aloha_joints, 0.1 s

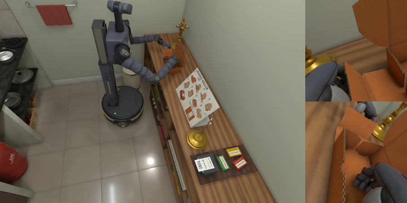R joints 54 13 -61 77 66 -63 -25, 552 58 17, 0 1 -100, 27 96 1, 45, tips 14 18 124, 21 77 125, 4 77 125, -13 77 122, -27 80 109. L joints 5 34 -3 109 34 -59 32, 546 292 19, 20 -34 -92, -97 -21 -13, 46, tips 15 -16 125, 21 -77 126, 4 -77 125, -12 -77 122, -28 -80 109. Torso joints 627. Base. Camera 189 -1263 1186, 9 59 -80, 100 -6 7
[0.081, 0.594, -0.053, 1.901, 0.593, -1.038, 0.559, 0.47, 0.015, -0.016, 0.125, 0.021, -0.077, 0.126, 0.004, -0.077, 0.125, -0.012, -0.077, 0.122, -0.028, -0.080, 0.109, 0.936, 0.227, -1.072, 1.345, 1.147, -1.101, -0.429, 0.46, 0.014, 0.018, 0.124, 0.021, 0.077, 0.125, 0.004, 0.077, 0.125, -0.013, 0.077, 0.122, -0.027, 0.080, 0.109, 0.627, 0.000, 0.000, 0.000]

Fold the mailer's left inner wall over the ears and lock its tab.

[-0.009, 0.557, -0.029, 1.939, 0.507, -0.856, 0.521, 0.47, 0.015, -0.017, 0.125, 0.021, -0.077, 0.126, 0.004, -0.077, 0.125, -0.012, -0.077, 0.122, -0.028, -0.079, 0.109, 0.921, 0.227, -1.074, 1.326, 1.151, -1.085, -0.451, 0.47, 0.015, 0.016, 0.124, 0.021, 0.076, 0.125, 0.004, 0.076, 0.125, -0.013, 0.077, 0.122, -0.027, 0.080, 0.109, 0.626, 0.000, 0.000, 0.000]
